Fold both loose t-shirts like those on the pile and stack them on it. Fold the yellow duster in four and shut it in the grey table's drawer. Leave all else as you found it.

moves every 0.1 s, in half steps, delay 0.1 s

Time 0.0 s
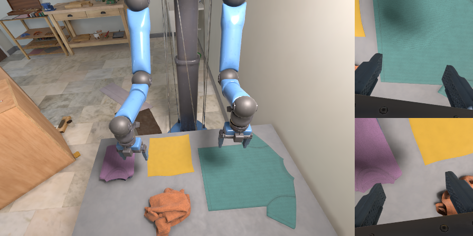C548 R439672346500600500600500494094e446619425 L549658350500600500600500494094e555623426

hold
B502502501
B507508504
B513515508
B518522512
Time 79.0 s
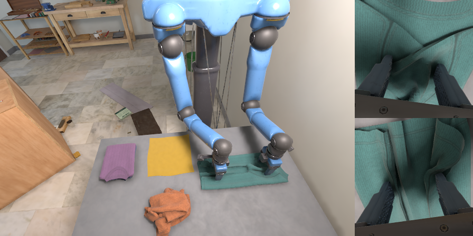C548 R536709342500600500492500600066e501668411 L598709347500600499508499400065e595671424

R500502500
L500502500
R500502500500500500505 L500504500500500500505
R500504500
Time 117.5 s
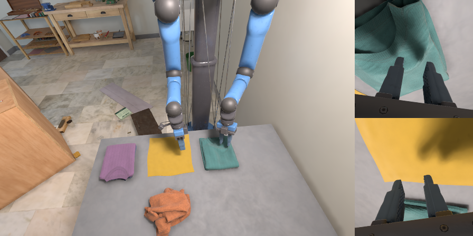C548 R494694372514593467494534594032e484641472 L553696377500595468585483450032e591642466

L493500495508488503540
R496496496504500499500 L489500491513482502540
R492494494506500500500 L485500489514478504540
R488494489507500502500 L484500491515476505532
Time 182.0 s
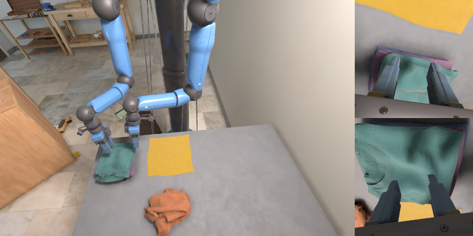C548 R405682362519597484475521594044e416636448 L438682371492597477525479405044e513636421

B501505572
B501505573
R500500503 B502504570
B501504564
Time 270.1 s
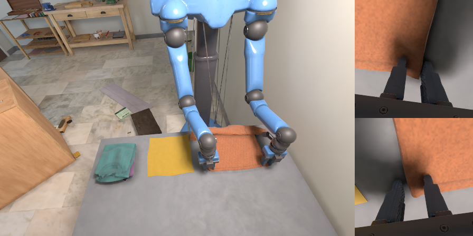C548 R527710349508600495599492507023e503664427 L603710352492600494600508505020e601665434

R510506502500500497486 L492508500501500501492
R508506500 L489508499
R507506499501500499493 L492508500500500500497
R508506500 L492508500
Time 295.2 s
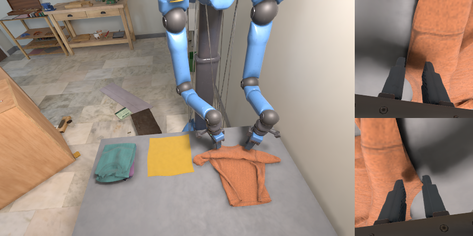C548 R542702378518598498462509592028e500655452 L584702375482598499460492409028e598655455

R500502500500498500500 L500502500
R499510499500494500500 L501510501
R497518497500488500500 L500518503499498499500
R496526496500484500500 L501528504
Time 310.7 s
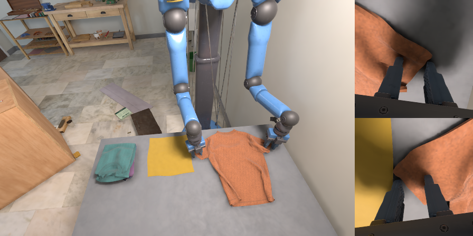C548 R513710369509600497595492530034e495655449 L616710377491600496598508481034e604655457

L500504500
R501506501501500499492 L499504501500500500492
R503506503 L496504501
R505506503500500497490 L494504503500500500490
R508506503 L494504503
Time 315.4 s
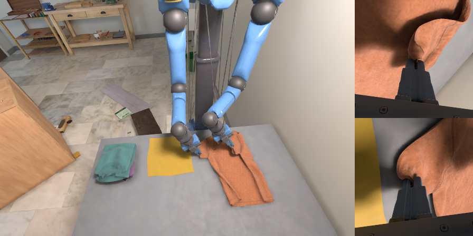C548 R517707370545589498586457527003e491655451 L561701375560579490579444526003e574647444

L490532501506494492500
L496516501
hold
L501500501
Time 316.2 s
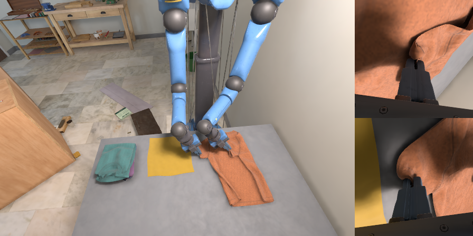C548 R517707370545589498586457527003e491655451 L559706375563577494576440526003e570644441

R500496500519498480500 L514490504
R500496500514498485500 L511492503
hold
hold
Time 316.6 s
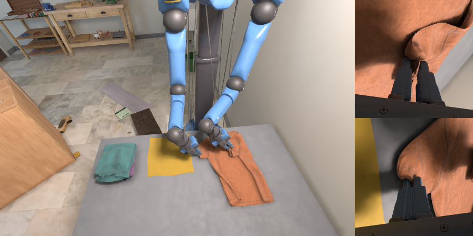C548 R517707370554584507581446523003e490654446 L561704376563577494576440526027e572646442

hold
hold
hold
hold
hold
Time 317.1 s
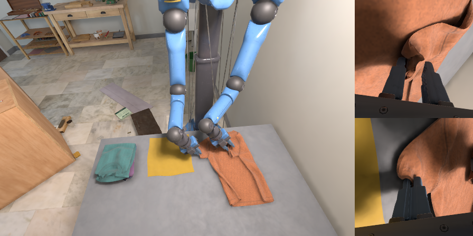C548 R517707370554584507581446524003e490654446 L561704376563577494576440526028e572646442

hold
hold
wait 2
L487484501499502501500
L474466501497502505500
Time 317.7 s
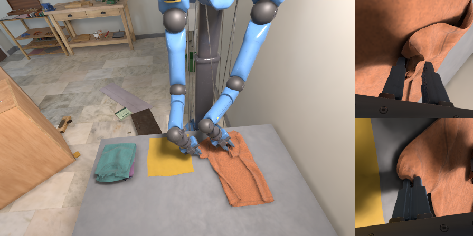C548 R517707370554584507581447524003e490654446 L560703376563578493576440525028e572646442

L479454500494506511500
L495448497493508517500
L515450492492510521500
L535454488490512522500
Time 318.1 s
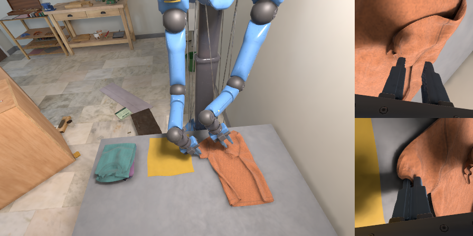C548 R517707370554584507581446524003e490654446 L558692375552584486584452524028e576649447

L545462484489512523500
L551470481489512523500
L557476476490512519500
L561480472491510516500
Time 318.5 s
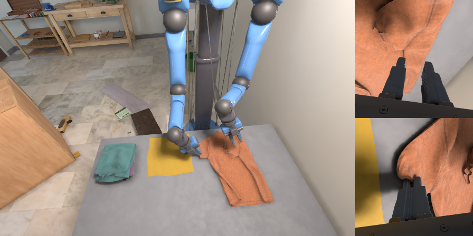C548 R517707370554584507581446524003e490654446 L569685371535590474593469518028e586653453

L568484468491508516500
L576486464492508515500
L580486458492508515500
L579490453492508515500
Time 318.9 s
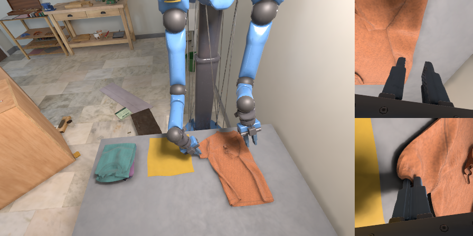C548 R517707370554584507581446524003e490654446 L586682363522592467597482514028e593654455

L573494453492508515500
L568496453492508515500
L565498450494506511500
L562500444494504508500
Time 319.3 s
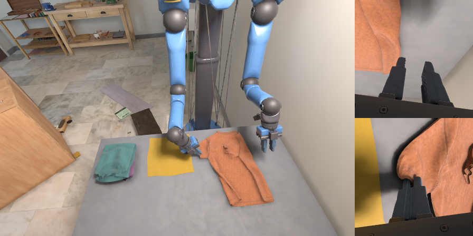C548 R517707370554584507581447524003e490654446 L601681352510592461599493509028e598653451

L558502439497504508500
L556502439497504508500
L545502449497504505500
L530504462497502503500
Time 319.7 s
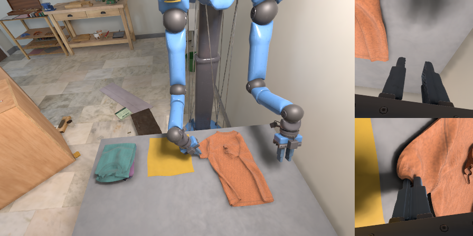C548 R517707370554584507581447524003e490654446 L613682340503591459600499506028e603649441

L514502479497500503500
hold
hold
hold
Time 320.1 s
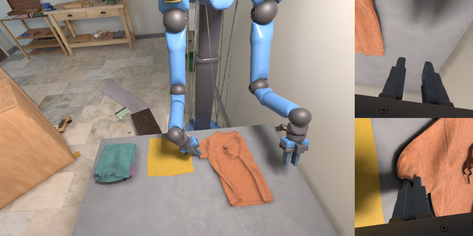C548 R517707370554584507581447524003e490654446 L615682337502591458600500506028e604649439

R503488500497502505500 L500496500
R506474500491504511500 L501490499501500499500
R510462502488506516500 L500484497
R518454502483508520500 L499482499503500500500
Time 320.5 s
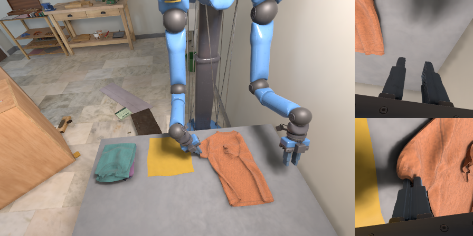C548 R518702370547588500586454524003e491655450 L615680337503591458600500506028e604648438

R527450503483510523500 L500480497
R531452502483510523500 L502478496503500500500
R537456502483510523500 L502480496
R542460502483512523500 L500480497503500500500
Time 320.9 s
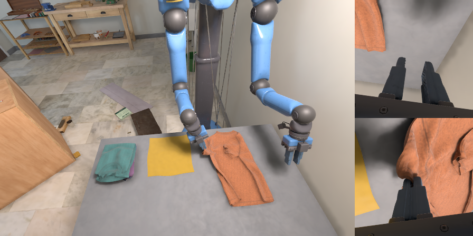C548 R525691371530594485594474522003e494656456 L615676336502592460600500506028e604647435

R548466503486512523500 L500480497503500500500
R551470503487512525500 L500478494503500500500
R554476503490512525500 L499478496503500500500
R556484503492512524500 L499480496503500500500
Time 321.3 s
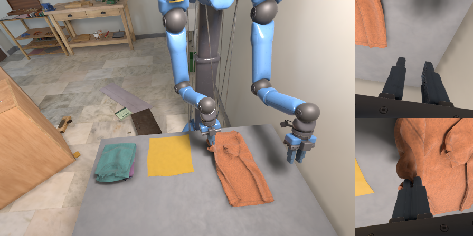C548 R536685371510596473599494515003e498656455 L615672335502593462600500506028e605645432

R558492502494512524500 L502480496503500500500
R558500502496514525500 L502478496503500500500
R558506502499514525500 L500478497503500500500
R556514503500512524500 L499476496503500500500
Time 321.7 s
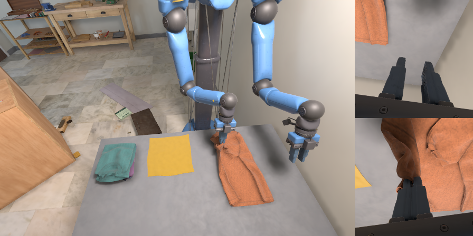C548 R549684372489595470599513504003e508653449 L615667334502593464600500506028e605643428

R552522504503512524500 L500480497503500500500
R548530503504512526500 L500484497503500500500
R545536502506512527500 L500490497
R541542501507510526500
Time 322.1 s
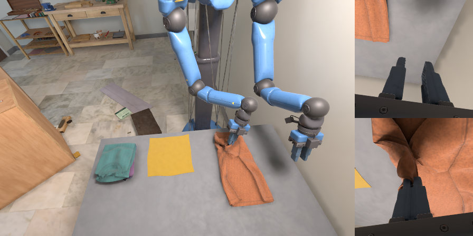C548 R560691372467591475594533496003e521647442 L615663333502594466600500506028e605641426

R533546500507510526500
R524548503509510525500
R517542504507506520500
R507532502506504516500
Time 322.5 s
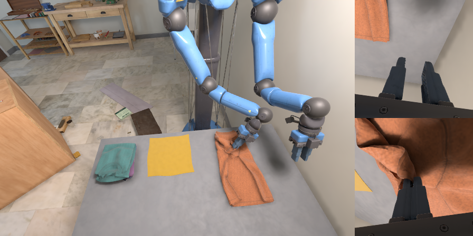C548 R566701373449584482586550492003e535637434 L615664333502594466600500506028e605641426

R503518503
R501504501501502501500
hold
hold
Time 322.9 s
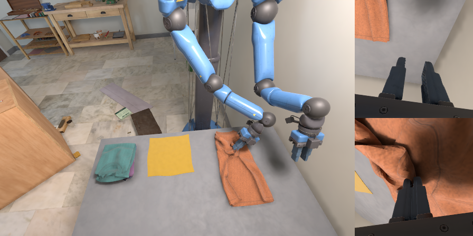C548 R566703373446583484584553492003e538634431 L615664333502594466600500506028e605641426

R503502500
R510502499499498499500
R517502498497498497500
R520504498497498494500
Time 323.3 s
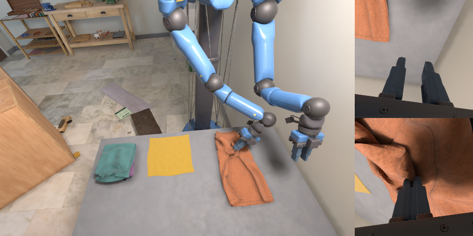C548 R568704373447583483585552492003e539633431 L615664333502594466600500506028e605641426

R517504498497498494500
R511502498497498497500
hold
R501500501499500499500
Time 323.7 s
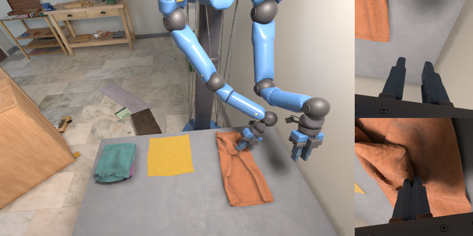C548 R571704372450584481586550492003e540632431 L615664333502594466600500506028e605641426

hold
hold
hold
hold
R493494498500500497525
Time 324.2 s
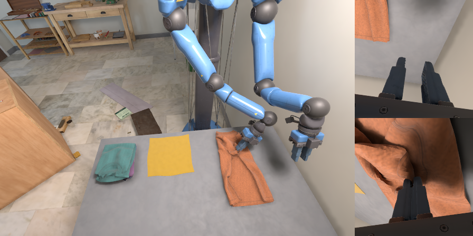C548 R571704372451585481587549492003e540633432 L615664333502594466600500506028e605641426

R486490499499500493500
R487494504500500494500
hold
hold
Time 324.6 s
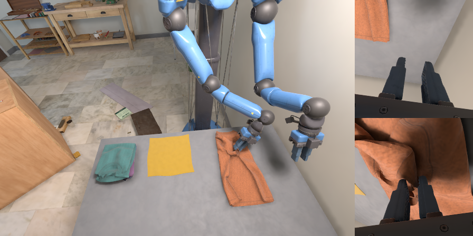C548 R568703373453586481588546492028e536637434 L615663333502594466600500506028e605641426

hold
hold
hold
hold
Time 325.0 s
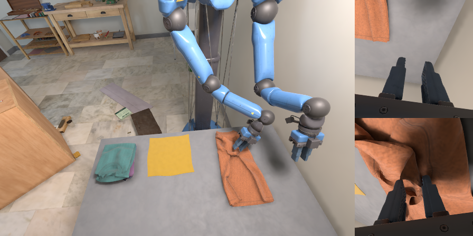C548 R569703372453586481588546492028e536637434 L615664333502594466600500506028e605641426

hold
hold
hold
hold
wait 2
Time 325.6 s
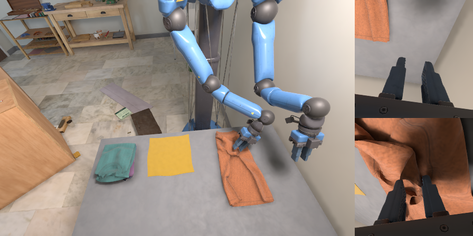C548 R569703372453586481588546492028e536637434 L615664333502594466600500506028e605641426

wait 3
R507494502500498494500
R514490504499494487500
R517482504500492479500
R515476502501490475500
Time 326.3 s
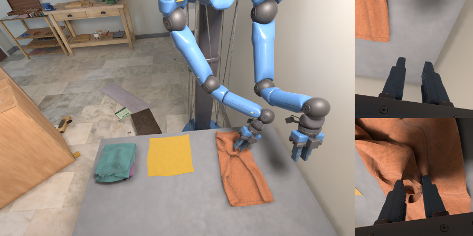C548 R571701373462590479593538495028e532640436 L615664333502594466600500506028e605641426

R508470500501486475500
R497466497500482476500
R481460490500478482500
R466456483499474484500
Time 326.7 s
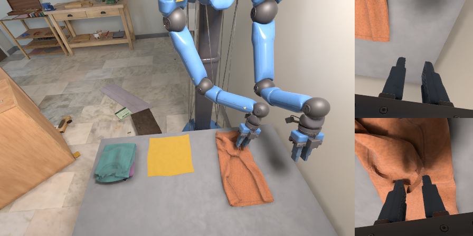C548 R572695373480595477597522506028e523646440 L615664333502594466600500506028e605641426

R453456478501474486500
R445460474499474487500
R446468473499472490500
R449476473500470494500
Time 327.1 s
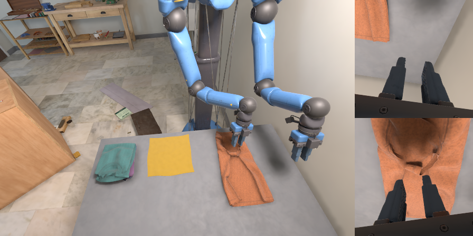C548 R561685367495596474596512526028e514650442 L615664333502594466600500506028e605641426

R452482471500470500500
R452484468500470503500
R451484466500470503500
R449486465500470503500
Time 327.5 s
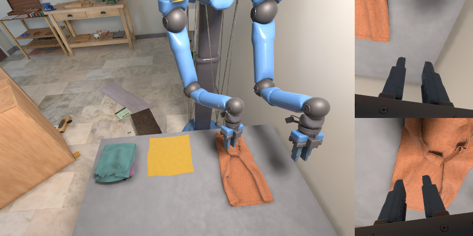C548 R551681361502597474587511548028e509650440 L615664333502594466600500506028e605641426

R451488463500470503500
R451488461500470503500
R451490458501470504500
R451494458501472504500
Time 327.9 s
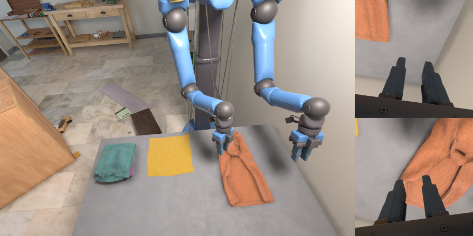C548 R540679352506597475573512567028e506649435 L615664333502594466600500506028e605641426

R461496465500476503500
R472500474499482501500
R485498486
R495498497500498500500
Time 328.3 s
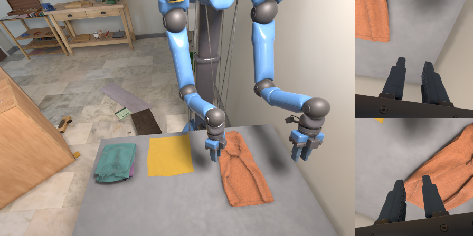C548 R532678345509597477561513578028e504647431 L615664333502594466600500506028e605641426

L501498501
hold
hold
hold
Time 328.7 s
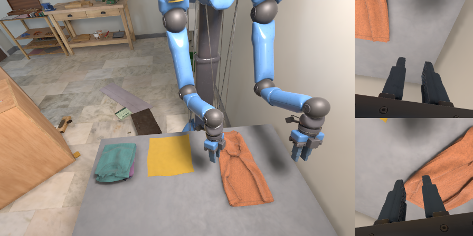C548 R532678345509597477561513578028e504647431 L615663333502594466600500506028e605641426

B501500500
B505500500
B512500500
B518500500
B523500499
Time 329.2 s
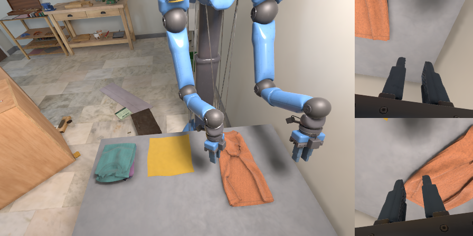C548 R532678342509597476561514578028e504647426 L616663331502594465600500506028e606641421

B526501499
B529501499
B530500500
R501498501 B530500500
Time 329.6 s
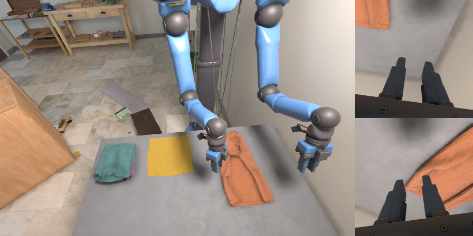C548 R533678329509597477561513578028e505647414 L616664318502594466600500506028e606641409

B528500499
B526500499
B522500500
B517501500
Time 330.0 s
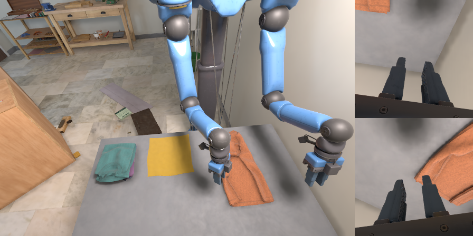C548 R533678317509597477562513578028e506647402 L617664305502594466600500505028e607641397

B511500499
hold
hold
hold
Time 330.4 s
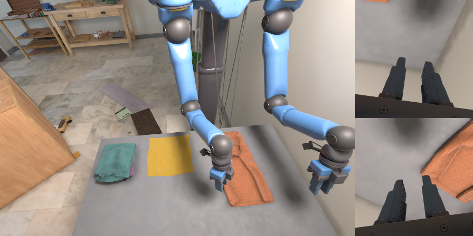C548 R534678313509597477562513578028e506647400 L617664302502594466600500505028e607641394

hold
hold
hold
L487516504504500499503
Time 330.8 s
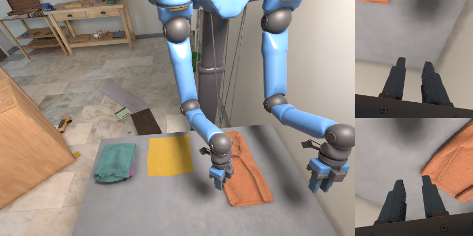C548 R533678314509597477562513578028e506647400 L617663302502594466600500505028e607641394

L471530510507498496500
L455546516510498493500
L444560518515498492500
L439568519515498492500
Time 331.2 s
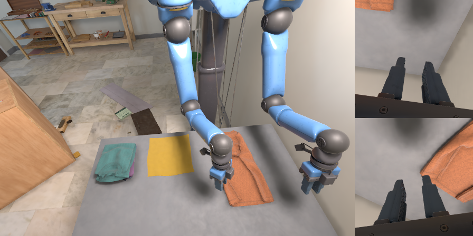C548 R533678314509597477562513578028e506647400 L609672304505596472600496506031e602642396

L439568519515498492500
L441568521516498491500
L441568521516498491500
L441568521515498492500
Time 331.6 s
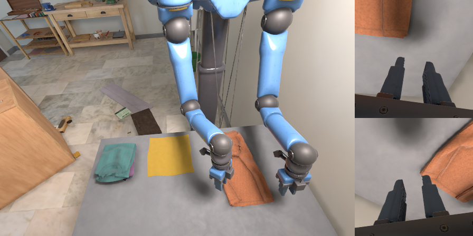C548 R533678314509597477562513578028e506647400 L596687308512598484599489507031e596642396

L445564520513498494500
L455552516510500493500
L468538512507500496500
L483520508
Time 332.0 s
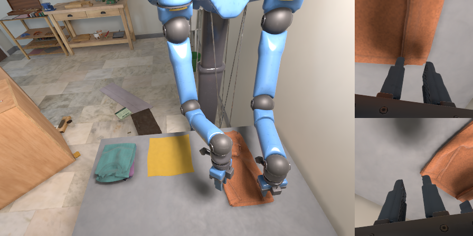C548 R533678314509597477562513578028e506647400 L585700312518598493598483507031e590640394

hold
hold
hold
L501506499
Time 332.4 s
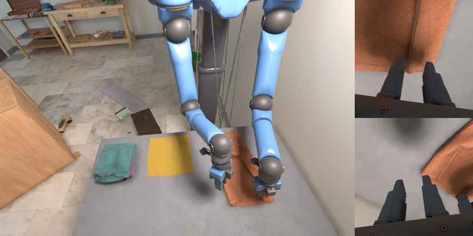C548 R533678314509597477562513578028e506647400 L584702312518598494598483507031e590640394

L502514496
L502522496
L503526497
L503522497
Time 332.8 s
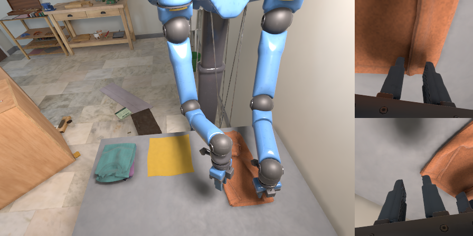C548 R533678314509597477562513578028e506647400 L584705312518598494598483507031e590639393

L503516497
L501508499
hold
hold
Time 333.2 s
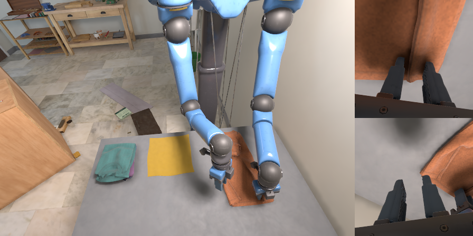C548 R533678314509597477562513578028e506647400 L585708311517598494598483507031e590639392

L500500500500500500493
L499500501
hold
hold
hold
